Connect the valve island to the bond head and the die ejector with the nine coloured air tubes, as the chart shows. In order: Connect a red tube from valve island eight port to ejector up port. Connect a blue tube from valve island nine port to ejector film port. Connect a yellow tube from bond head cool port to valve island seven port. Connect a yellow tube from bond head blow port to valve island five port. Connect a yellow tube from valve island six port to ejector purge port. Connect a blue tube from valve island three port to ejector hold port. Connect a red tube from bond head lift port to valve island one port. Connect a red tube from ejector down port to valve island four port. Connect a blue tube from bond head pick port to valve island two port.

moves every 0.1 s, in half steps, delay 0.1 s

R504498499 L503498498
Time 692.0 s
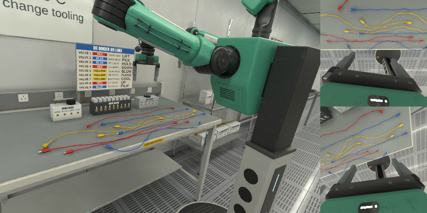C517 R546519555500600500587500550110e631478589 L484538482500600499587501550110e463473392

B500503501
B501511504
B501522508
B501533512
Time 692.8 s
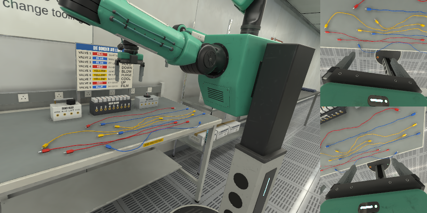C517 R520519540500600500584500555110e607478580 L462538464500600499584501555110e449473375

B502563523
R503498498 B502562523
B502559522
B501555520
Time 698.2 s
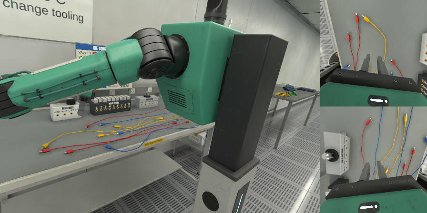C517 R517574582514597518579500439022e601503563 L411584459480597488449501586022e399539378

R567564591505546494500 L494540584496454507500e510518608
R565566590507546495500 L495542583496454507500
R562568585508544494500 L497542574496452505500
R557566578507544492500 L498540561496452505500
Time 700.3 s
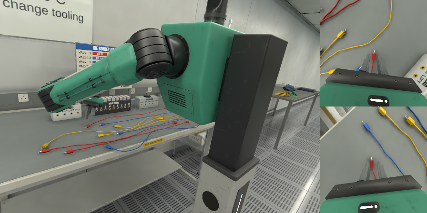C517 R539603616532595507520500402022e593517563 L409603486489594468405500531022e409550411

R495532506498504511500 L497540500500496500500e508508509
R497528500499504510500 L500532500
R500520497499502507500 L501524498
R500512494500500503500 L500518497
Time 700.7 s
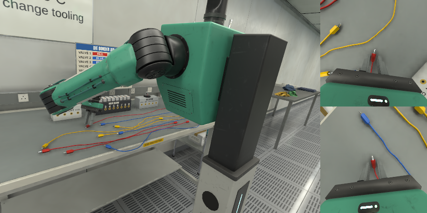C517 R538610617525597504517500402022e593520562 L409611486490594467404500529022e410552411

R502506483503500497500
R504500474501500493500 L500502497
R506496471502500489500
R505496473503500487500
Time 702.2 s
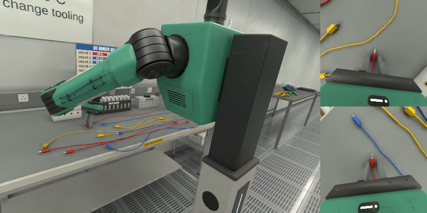C517 R540611611533594506517500402022e593520562 L408612486490594467404500529022e411552411

hold
hold
R500496497500500500478 L500498497500498500478
hold
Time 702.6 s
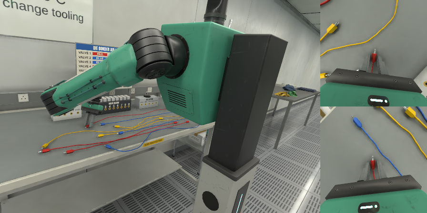C517 R540611611533594506517500402020e594520562 L408612486490594467404500529016e411552411

L501498498500500500500
hold
R501488498500492500500 L501486498500510500500
R500472500501478498500 L500464500500524500500
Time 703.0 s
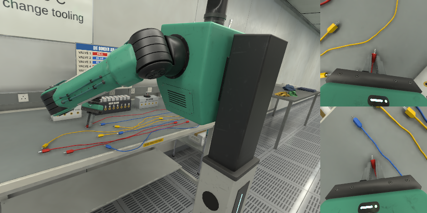C517 R540610611533594506519500402013e594519562 L409611486489594467405500531013e410552411

R494456498500462500500 L505446510500538500500
R484448494500452500500 L516436527500548500500
R472450489500448500500 L532440549500554500500e498464543
R457458482498446499500 L543454566500556500500
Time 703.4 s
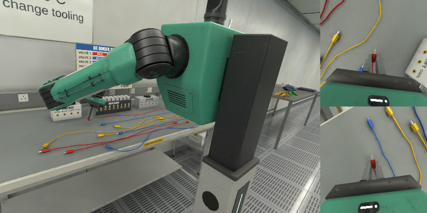C517 R537600610529594518551501414013e598514563 L412599492479594473421500561013e408545415

R447466476498446499500 L548472576500556500500
R438476471500446500500e478484505 L553484580500554500500
R435482471500446500500 L553492580500554500500
R435490468500446500500 L553496580500556500500e531482566
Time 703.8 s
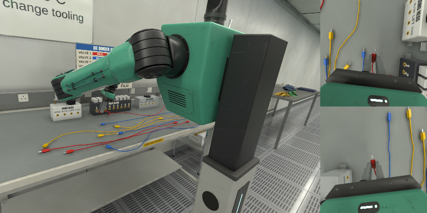C517 R526595606522594527578500437013e597510563 L422595508471594482448500585013e412542426

R432494466500446500500 L554498581502556501500e533480563
R434498467500446500500 L556500579503556500500e536484560
R434498467500446500500 L556500579501554498500e538486557
R432500466499446502500 L554500581500554500500e541486556
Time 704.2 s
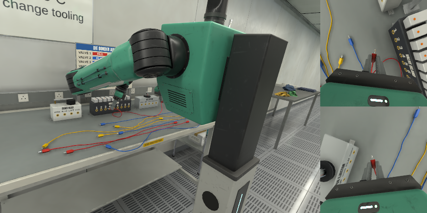C517 R512595600510594533596500473013e592509564 L434596526466594496487500599013e419539439

R431502467500446503500 L556500582500556500500e544486556
R434504470502446501500 L554504581500556500500e547488553
R438506474500446500500 L553506580503556500500e546488550
R444510476500444500500 L550508577503556500500
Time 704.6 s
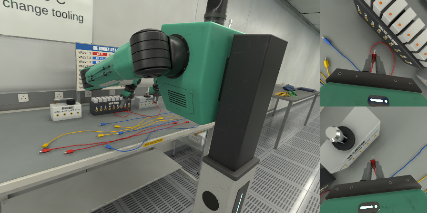C517 R497596593495594535599500514013e586509564 L446597544467594509529501596013e428535451

R455514485500446500500 L538512567501556498500
R468518494500446500500 L524520552500554500500
R479520500499452502500 L510526535500548500500
R486522504500460503500 L497528521500540500500
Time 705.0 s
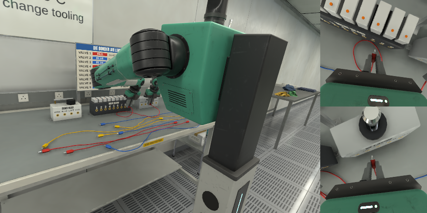C517 R488600592480594529583500556013e583512563 L453602559474594523568501574013e437535459

R492516503502474501500 L494520510503526500500
L496508502503512500500
hold
hold
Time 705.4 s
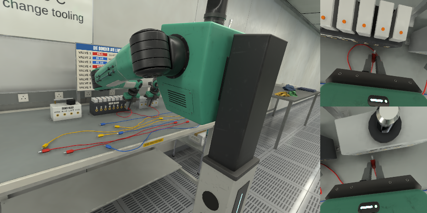C517 R487603592477593527576500565013e583513563 L452605560478594527576500565013e436536458

hold
hold
R493498505500502500500 L495498503498500499500
R487500510500504500500 L491498511498502499500
R485500511 L488496514
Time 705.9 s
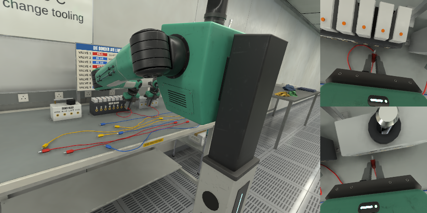C517 R486603594477594527577501564013e581513563 L451605562478594526577500564013e438536459

R488498511 L491496511
L493496505
hold
R493496508
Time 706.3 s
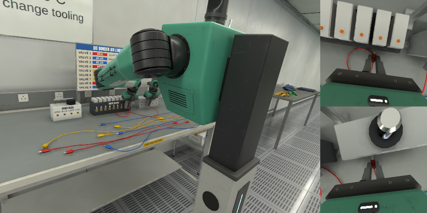C517 R485603594478594526577501563013e580514563 L450605563479594526577500564013e439536460

hold
R493494505
R498492499
R504490493
hold
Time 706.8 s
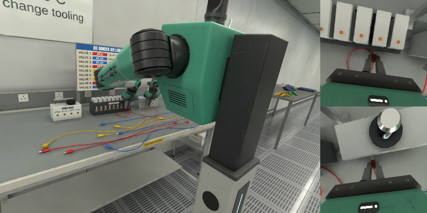C517 R485603594478594527577501563013e580514563 L450605564479594526577500564013e439536460

R500494497
R495496503
R493496505
R495496503
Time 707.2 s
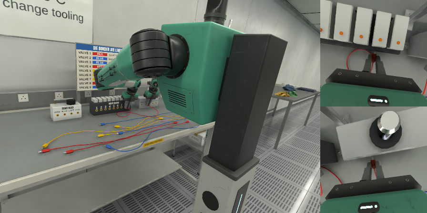C517 R484603595477594527577501563013e580514563 L450605564479594526577500564013e439536460

hold
hold
R491496508 L493496505
R484496515 L487496512
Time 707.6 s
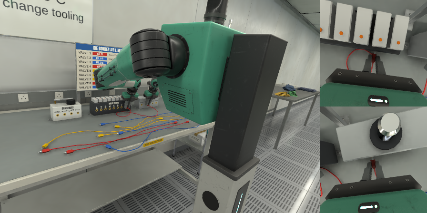C517 R484603596477594527577501563013e579514563 L450605564479594526577500564013e440536461

R483494517 L484496515
R483496517 L484496515
L487496510
L488496511
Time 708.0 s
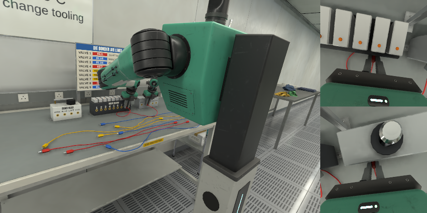C517 R483603597478594526577500563013e577515562 L449605566479595524577500564013e442535462

hold
hold
R497496503 L496496502e493492499
R502496494 L502496494
